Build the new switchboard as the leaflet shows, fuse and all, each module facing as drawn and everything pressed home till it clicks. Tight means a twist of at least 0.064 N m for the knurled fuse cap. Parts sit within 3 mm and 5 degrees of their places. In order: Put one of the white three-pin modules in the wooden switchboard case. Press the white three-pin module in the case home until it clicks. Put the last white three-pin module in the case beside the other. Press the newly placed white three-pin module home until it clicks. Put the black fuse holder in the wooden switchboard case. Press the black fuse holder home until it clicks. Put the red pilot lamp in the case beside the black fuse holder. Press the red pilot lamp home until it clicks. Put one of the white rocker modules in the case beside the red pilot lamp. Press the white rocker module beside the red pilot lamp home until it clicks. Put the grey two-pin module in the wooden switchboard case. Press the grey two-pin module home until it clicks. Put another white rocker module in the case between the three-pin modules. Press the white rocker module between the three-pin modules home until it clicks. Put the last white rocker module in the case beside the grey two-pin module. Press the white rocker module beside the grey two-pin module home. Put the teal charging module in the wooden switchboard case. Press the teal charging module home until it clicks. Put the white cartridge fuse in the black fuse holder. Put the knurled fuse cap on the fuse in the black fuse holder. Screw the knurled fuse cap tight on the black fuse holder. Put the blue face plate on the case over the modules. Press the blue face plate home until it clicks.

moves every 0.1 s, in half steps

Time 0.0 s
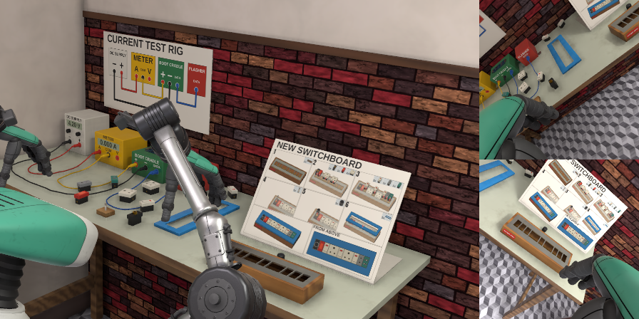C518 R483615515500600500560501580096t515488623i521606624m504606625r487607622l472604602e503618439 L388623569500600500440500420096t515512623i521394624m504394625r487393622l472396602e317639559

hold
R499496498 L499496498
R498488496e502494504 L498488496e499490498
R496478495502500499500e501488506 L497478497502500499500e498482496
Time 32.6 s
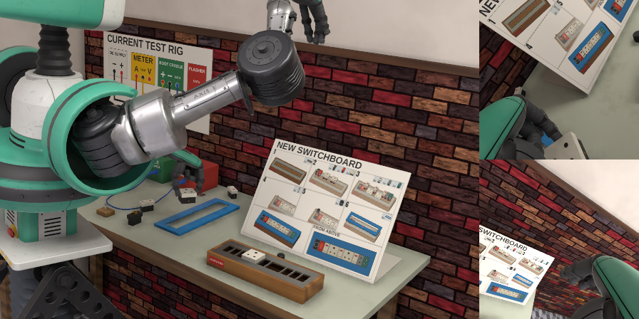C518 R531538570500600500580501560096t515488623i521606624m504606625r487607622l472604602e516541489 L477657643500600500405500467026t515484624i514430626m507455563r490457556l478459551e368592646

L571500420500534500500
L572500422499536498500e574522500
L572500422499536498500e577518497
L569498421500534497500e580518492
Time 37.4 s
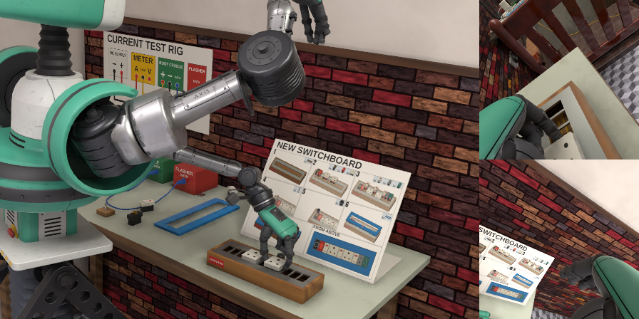C518 R531538570499600500580501560096t515488623i521606624m504606625r487607622l472604602e516541489 L535675580501600500418501558030t514486624i514427626m507455563r490457556l478459551e436610616

L498480501t500505500i500493500m500501502r500501501l500501501
L498480501t501504500i501492499m500501505r500501502l500501504
L500484500t501501500m500502507r500502506l500501503
L500488497t501498500m500501507r500501504l501501506
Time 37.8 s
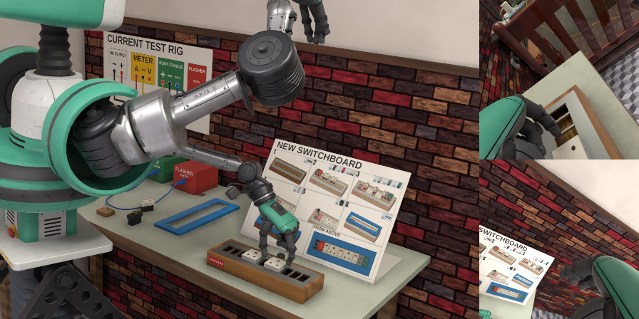C518 R531538570500600500580501560096t515488623i521606624m504606625r487607622l472604602e516541489 L535671580501600500418501558036t515489624i515420625m507457569r490459560l478460555e436608617

Lt500497500m499500506r500503504
Lr500502503l501501504
Lr500501503
L500500500t500497500i500503500m500500501r500499503
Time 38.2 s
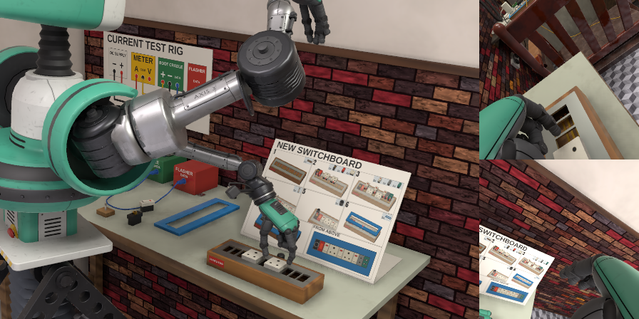C518 R531538570499600500580501560096t515488623i521606624m504606625r487607622l472604602e516541489 L535671580501600500418501558034t515487624i515419625m506456574r490461564l479461559e436608617

L498500501t500492500i500509500
L498500501500502500500t500488500i500512500
L497502503t500489500i500511500
Lt500498500i500502500
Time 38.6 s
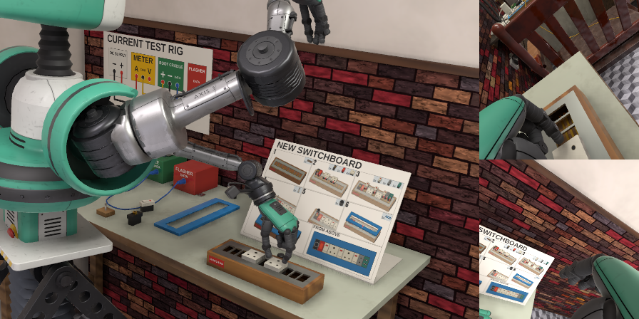C518 R531538570499600500580501560096t515488623i521606624m504606625r487607622l472604602e516541489 L535671580501600500419501558016t515475624i515431625m506457574r490460566l479461559e436608618

L498500504t501493498i501508498m500500498r500499498l500500498
L498500504500502503500t500498500i500502500m500500501r500500501l500500501
L498504501t500496500i500504500m500499500r499500500l500499500
L500508500500500500500t499502501i499497501m500500501r500500501l500500501
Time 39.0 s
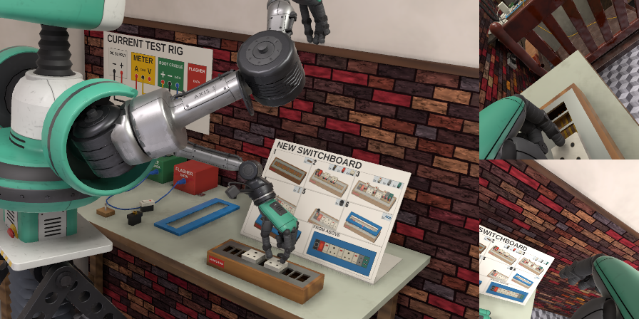C518 R531538570499600500580501560096t515488623i521606624m504606625r487607622l472604602e516541489 L534672581500600500419500559011t515472624i515434625m506456574r490460566l479461559e436608617

L500510500t500498500i500502500
L500510500t501491498i501509498m500500498r500500498l500500498
L500512500t500498500i500501500m500499500r500500501l501500500
L498518501t501494498i501503499m500500499r500500499l500500499
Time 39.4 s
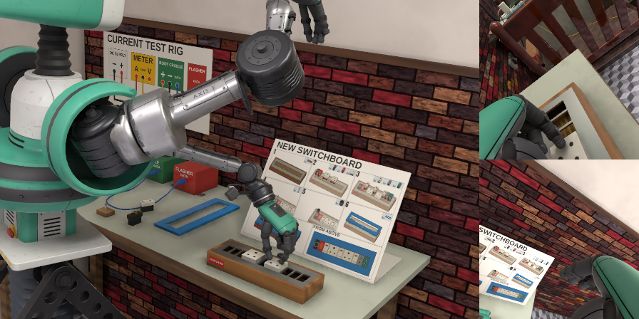C518 R531537570500600500580500560096t515488623i521606624m504606625r487607622l472604602e516541489 L534673581501600500419501559010t515473624i516438624m506456573r490460565l479461559e436608617

L499522498t500493498i500502499m500500497r500500498l500499498
L499524498t500494499i500501500l501500497
L497528500t500490498i500504500m500500497r500500497l501499497
L503502500500500500500t501488498i501504500m500500497r500500497
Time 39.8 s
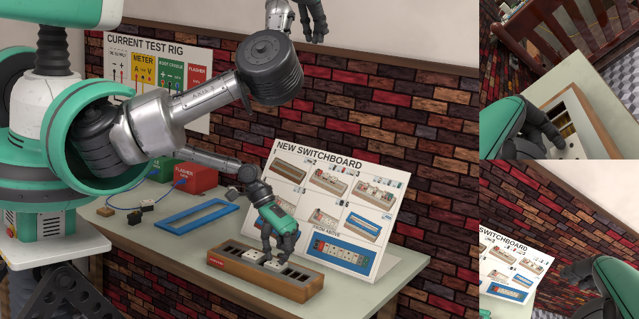C518 R530537570500600500580500560096t515488623i521606624m504606625r487607622l472604602e516541489 L535673581501600500419501559011t515474624i516439624m506456569r490460562l479460556e436609616

L498502501t501486497i501505499m500500497l500500498
Lt501486496i501506498m500500497r500500497l500500498
Li500504499m500500497l500500498
Lm500500497r500499498l500499498
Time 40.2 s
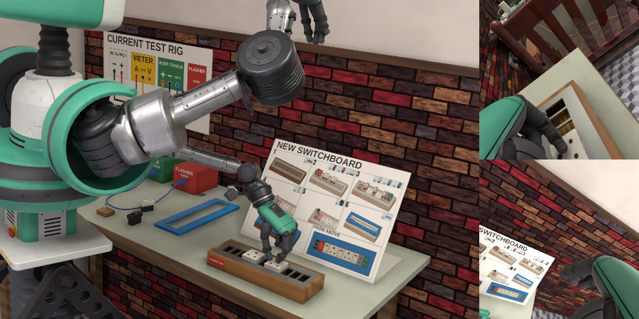C518 R531538570500600500580501560096t515488623i521606624m504606625r487607622l472604602e516541489 L534673581501600500419501559003t516469623i517445622m506456565r490460559l479460553e435609617

L503502495500502500500i500501500r500499498l500499498
Lt499504501i498488503m500500507r500500505l500501505
L505500496t500505501i498486503
Lt500506501i498484503l500501504 E504513
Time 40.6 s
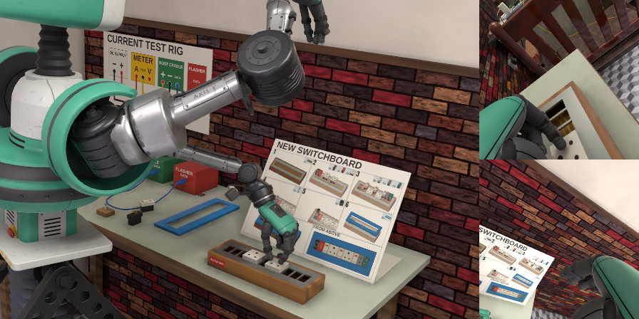C518 R531538570500600500580501560096t515488623i521606624m504606625r487607622l472604602e516541489 L535673581501600500419501559010t515472624i516438624m507456571r491460563l479461557e436609616

Lt500503501i498488503r500500502l500500502 E513540
Lt500500501i499490502m500500502r500500502l500500502 E524574
Lt500499500i499491502 E533605
Lm500500502r499500502 E539624
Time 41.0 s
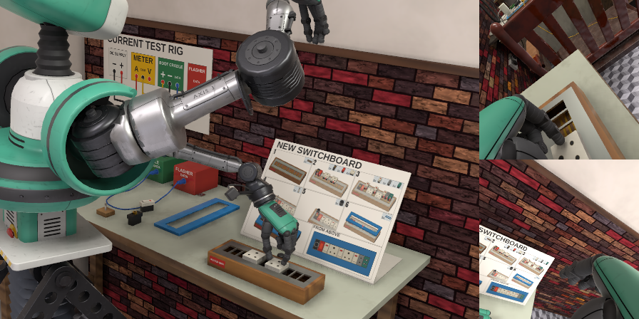C518 R531538570500600500580500560096t515488623i521606624m504606625r487607622l472604602e516541489 L535673581501600500419501559014t515473625i515432626m507456573r490460565l478461559e436609617

Li499494501 E540628
Lr500500501 E536615
Li499496500 E527586
E516550
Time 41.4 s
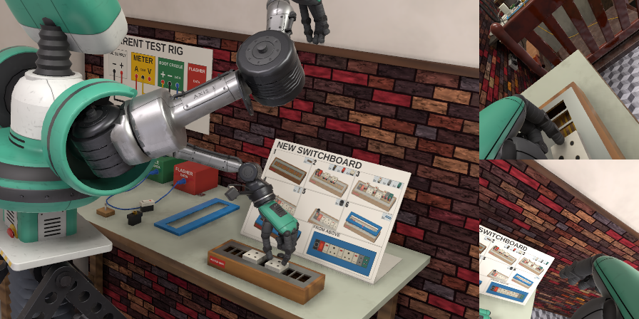C518 R531538570500600500580501560096t515488623i521606624m504606625r487607622l472604602e516541489 L535673581501600500419501559014t515473624i515431626m507456574r490460566l478461559e436609617

hold
Li499497501
hold
Li499498501
Li499498500
hold
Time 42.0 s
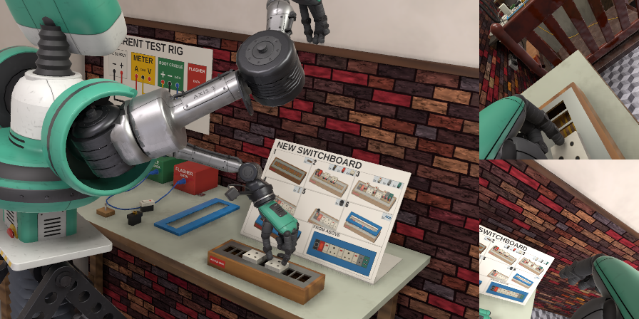C518 R531538570500600500580501560096t515488623i521606624m504606625r487607622l472604602e516541489 L535673581501600499419501559014t515473624i515432626m507456574r490460566l478461559e436609617

L496498502501498502500t500503500i499494500
L491472504502498504500t500509500i500488500
L482450513502492504500t500514500i500485499
L457452534501480502500t500517500i501486499
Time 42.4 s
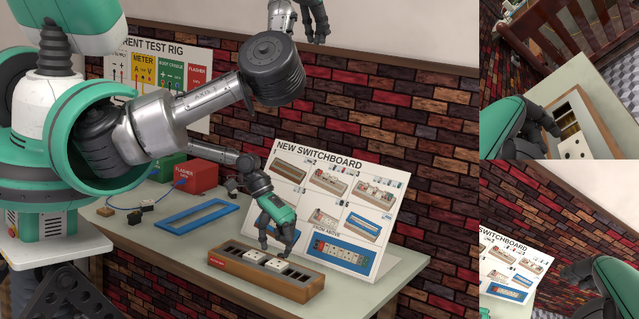C518 R532538570499600500580501560096t515488623i521606624m504606625r487607622l472604602e516541489 L532666583499600500417499555031t515484625i514418625m507456574r490460566l478461559e434607620

L429470556501468502500
L417486567501462502500
L413496569498460501500e408494567
L413502569498460501500t500501500e407492556
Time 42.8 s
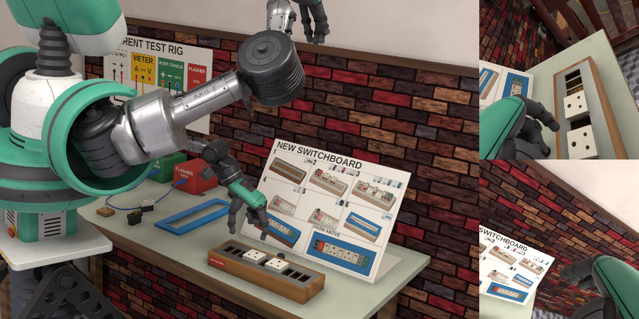C518 R531538570499600500580501560096t515488623i521606624m504606625r487607622l472604602e516541489 L517663595500600500406500534044t515493625i515412625m507456574r490460566l478461559e416605636

L415502568501460502500
L415500568501460502500
L415502568499460503500
L415502568499460503500
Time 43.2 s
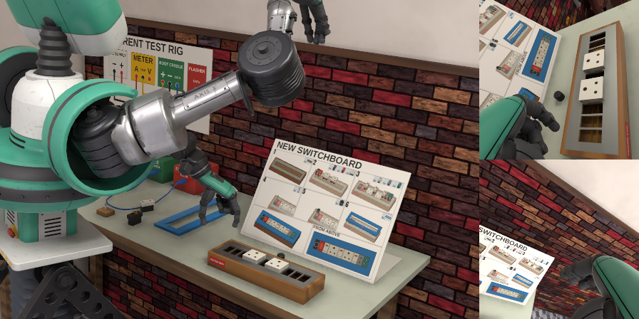C518 R531538570499600500580501560096t515488623i521606624m504606625r487607622l472604602e516541489 L496663611500600499400500501044t515494625i515412625m507456574r490460566l478461559e395604643

L413502569501460502500
L416500569501460502500
L416500569501460502500
L416500569501462502500
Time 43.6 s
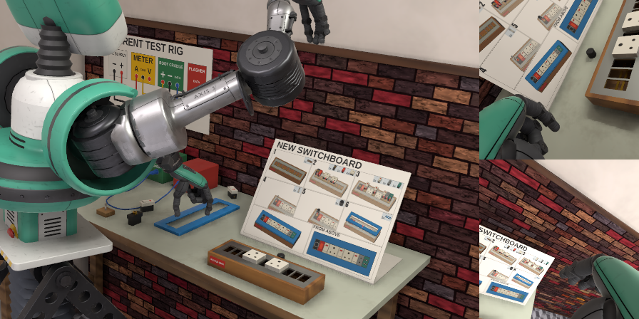C518 R531538570499600500580501560096t515488623i521606624m504606625r487607622l472604602e516541489 L477663625500600499404500471044t515494625i515412625m507456574r490460566l478461559e376600645

L415502568501462502500
L417500567500460500500
L417500567500460500500
L417500567501460502500
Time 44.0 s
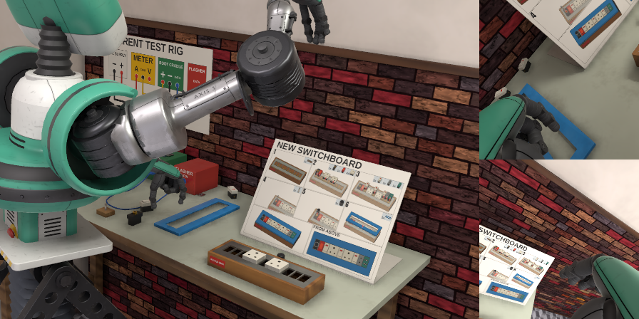C518 R531538570499600500580501560096t515488623i521606624m504606625r487607622l472604602e516541489 L459663639500600499417500445044t515494625i515412625m507456574r490460566l478461559e359591643

L415500568499460503500
L418500569501460502500
L422504564501462502500
L433522554500468500500
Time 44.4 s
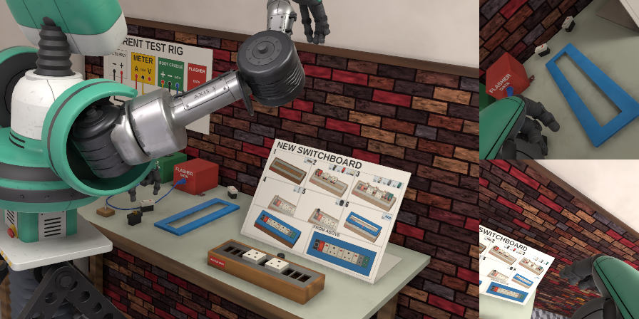C518 R531538570499600500580501560096t515488623i521606624m504606625r487607622l472604602e516541489 L443664652500600499434499425044t515494625i515412625m507456574r490460566l478461559e347581639

L449536542500476500500
L473540522
L490534507501496502500
L500518500
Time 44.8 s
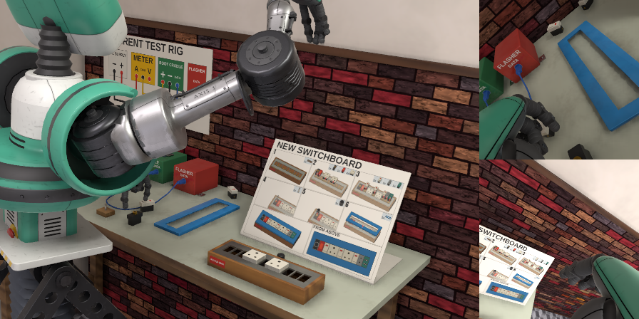C518 R531538570499600500580501560096t515488623i521606624m504606625r487607622l472604602e516541489 L436672657500600499443499418044t515494625i515412625m507456574r490460566l478461559e346580639

hold
hold
hold
L500500500
L500506500t500497500i500505501
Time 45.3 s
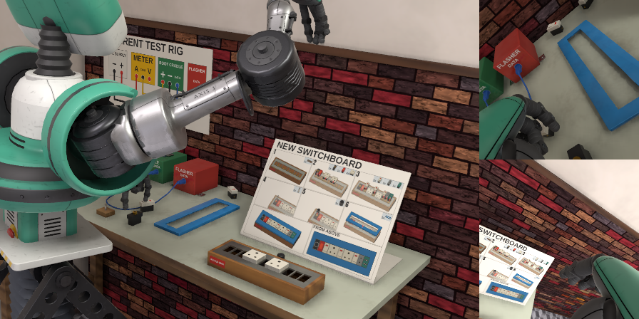C518 R531538570500600500580501560096t515488623i521606624m504606625r487607622l472604602e516541489 L436672657500600499443499418044t515494625i515412625m507456574r490460566l478461559e347581639

L498520496500502500500t500496500i500507501
L497532495502502499500i500506500
L498536496t500497500i500504500
L499532498t500497500i500505500
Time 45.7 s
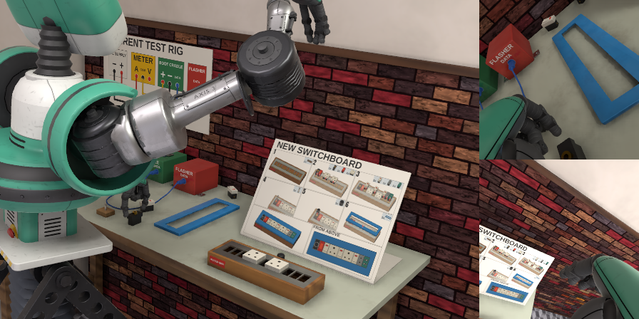C518 R531538570499600500580501560096t515488623i521606624m504606625r487607622l472604602e516541489 L435678657500600500442500419037t515490625i515419625m507456574r490460566l478461559e348584639

L499524498t500497500i500505500
L500514500t500496500i500505500
L500506500t500496500i500505500
Lt500496500i500505500
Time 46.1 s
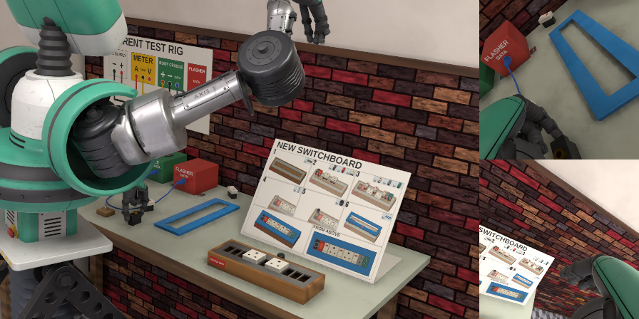C518 R531538570499600500580501560096t515488623i521606624m504606625r487607622l472604602e516541489 L435682656500600500442500419028t515485625i515426626m507456574r490460566l478461559e349586640

Lt500496500i500506500
Lt501500500i500501500
Lt501494499i501506498r500500499
Lt501487498i502513497m500500497r500500497l501500498
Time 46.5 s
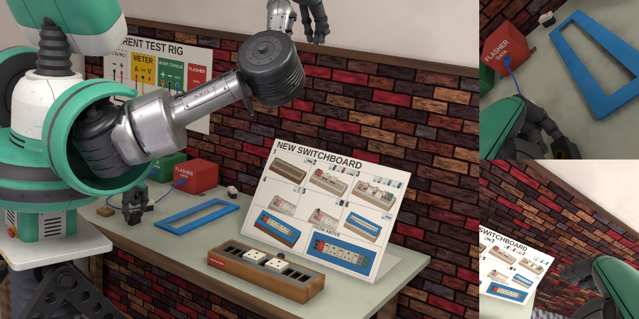C518 R531538570499600500580501560096t515488623i521606624m504606625r487607622l472604602e516541489 L435682656500600500442500419027t515484625i515428625m507456574r490460566l478461559e349586640

Lt501480496i502519495
Lm500500497r500500497l501499497
L500490500t501480496m500500497r500500497
L499464498m500500497r500500497l500500498
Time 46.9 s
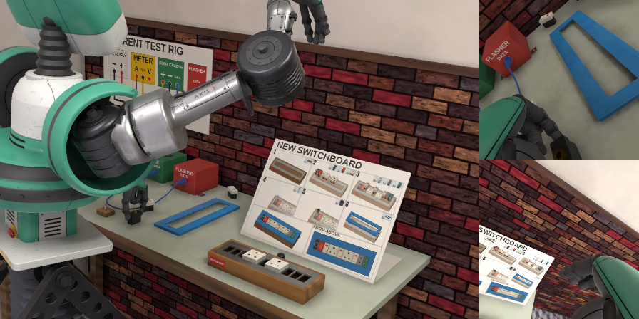C518 R531538570499600500580501560096t515488623i521606624m504606625r487607622l472604602e516541489 L435680656500600500442500419025t515483624i515429625m507456570r490460562l479460556e349585640

L501434497i502519495m500500497r500500497l500500498
L503410496
L514404487m500500497r500499497l500499498
L538420468500502500500
